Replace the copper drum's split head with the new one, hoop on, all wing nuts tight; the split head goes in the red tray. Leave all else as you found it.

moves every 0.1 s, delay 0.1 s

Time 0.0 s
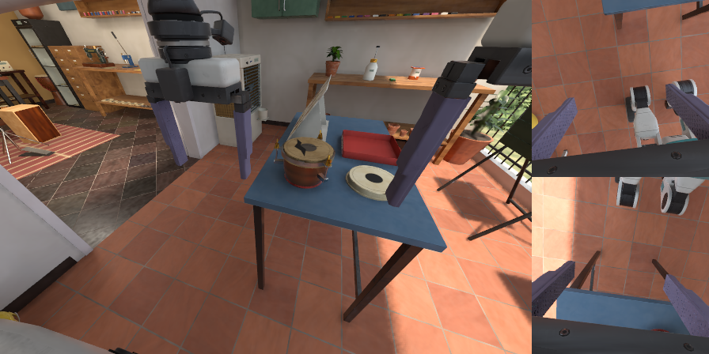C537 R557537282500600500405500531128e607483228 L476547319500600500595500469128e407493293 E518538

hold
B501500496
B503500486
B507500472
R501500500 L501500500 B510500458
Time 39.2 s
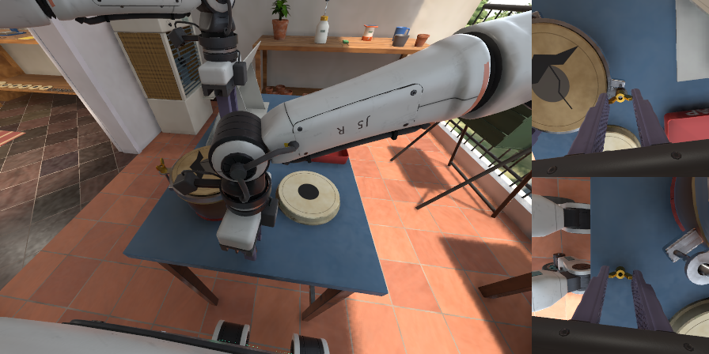C546 R495595289500600500522500598033e567504287 L481564349500600500502500600033e426497298 E508546

L500500500500448501500e506490495
L500500500501452501500
L500498500501470500500
L500495500500489500500
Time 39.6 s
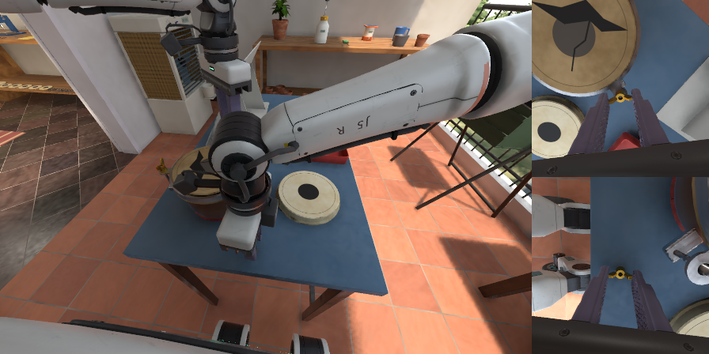C546 R495595289500600500522500598033e567504287 L481564349499600500432500574033e428494297 E508546

L500492500
L500490500
L500493500
hold
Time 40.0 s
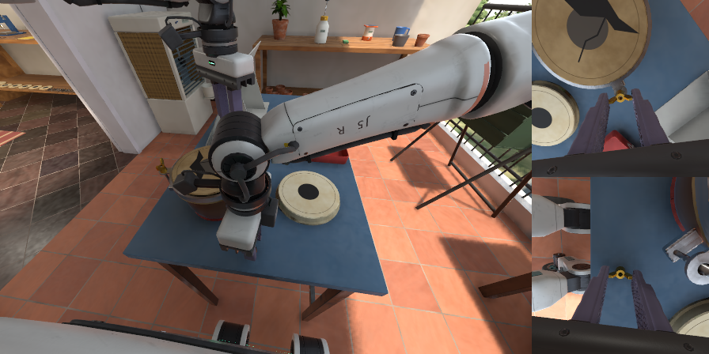C546 R495595289500600500522500598033e567504287 L481561349499600500425500567033e428492296 E508546

hold
hold
R500501500500500500512 L501491500
L506483501500501500500
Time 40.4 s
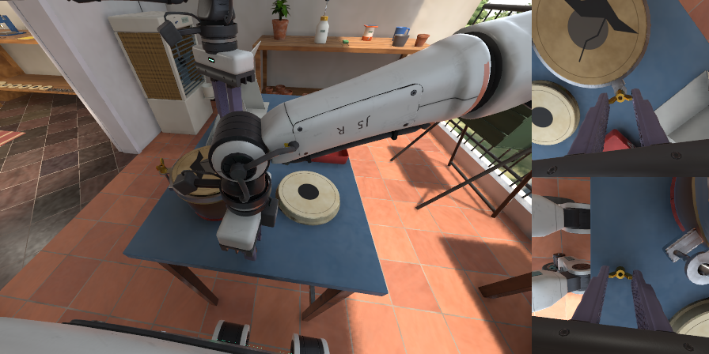C546 R495595289500600500522500598033e567504287 L481559349499600500426500567033e429492296 E508546

L522485503500507500500
L537495505500513500500
L539508505500514500500
L531518505500512500500
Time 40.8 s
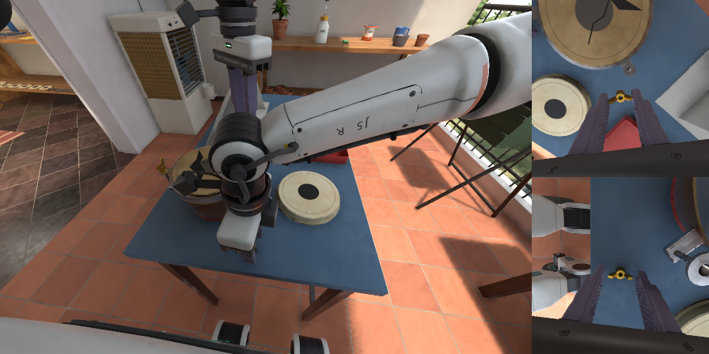C546 R495596289500600500522500598045e567504287 L492556350499600499435500576033e437493297 E508546

L517532503501507499500e511511507
R500497500 L506544501
R500487500 L500549500
R500474500 L500549500
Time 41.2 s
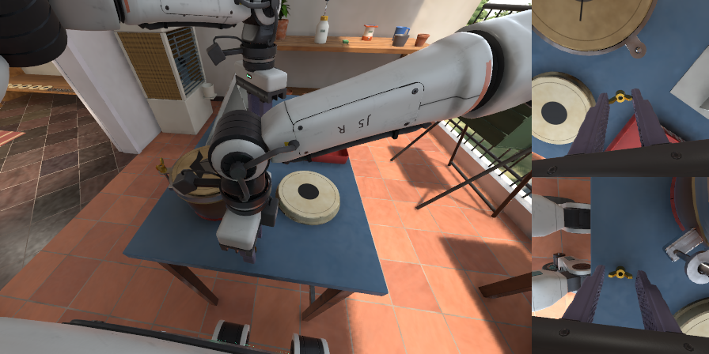C546 R496593289500600500522500598045e567503287 L498574351500600500442500581033e443500302 E508546

R500460500 L500547500
R500450500 L499542500
R499446500 L499530500500500500500
R501446500500500500525e502477486 L500519500
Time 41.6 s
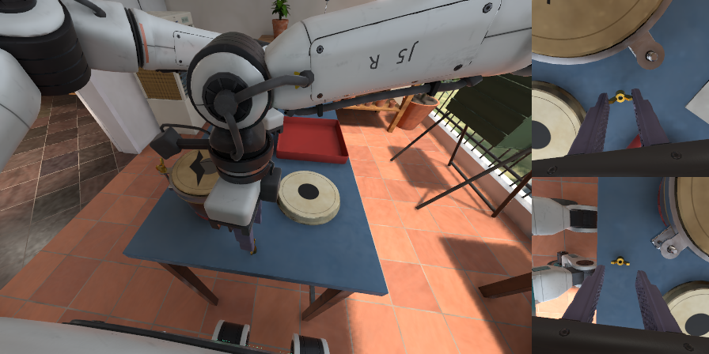C546 R495573289500600500522500598045e570496282 L498591352500600500442500581033e442507305 E508546

R506451501 L500512500
R513458503 L500509500
R529475506 L500505500
R544490509
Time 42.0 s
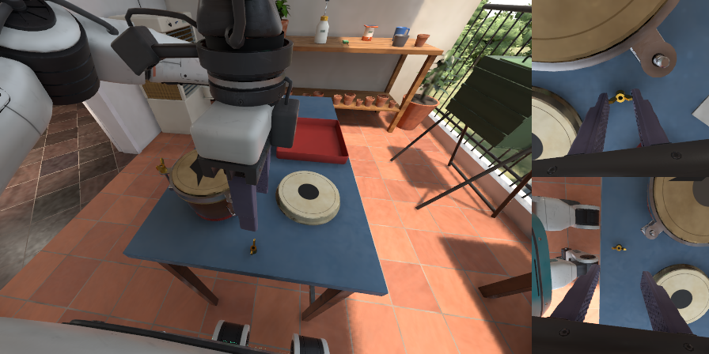C546 R500556290499600500522500598069e573490278 L498595352500600500442500581033e442509306 E508546

R552499510
R554500511
R553500511e542509484
R551501510
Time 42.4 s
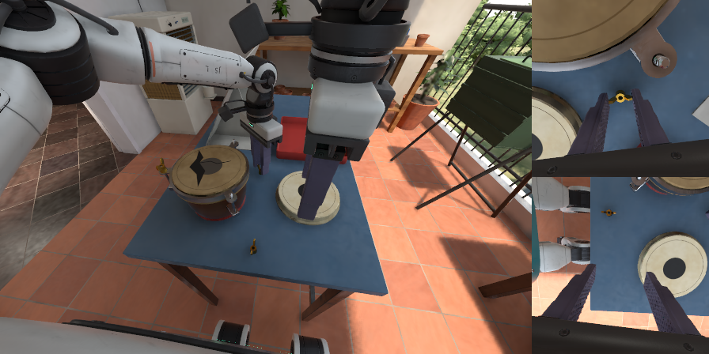C546 R522555294499600500522500598070e592493274 L498595352500600500442500581033e442509306 E508546

R541500508
R528500506
R513500503
R504500501
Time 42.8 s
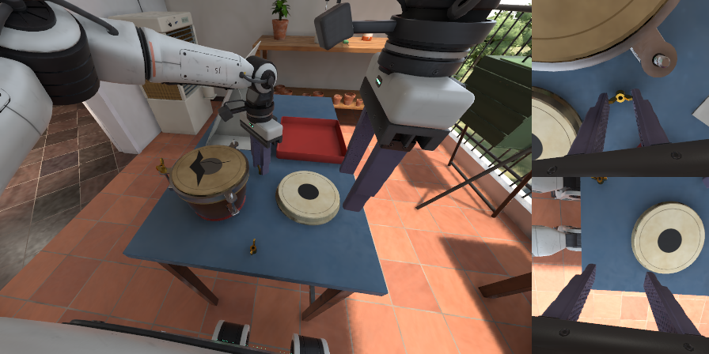C546 R538555298499600500522500598070e606497267 L498595352500600500442500581033e442509306 E508546

hold
R500500500500500499500
L500501500500500500512
hold
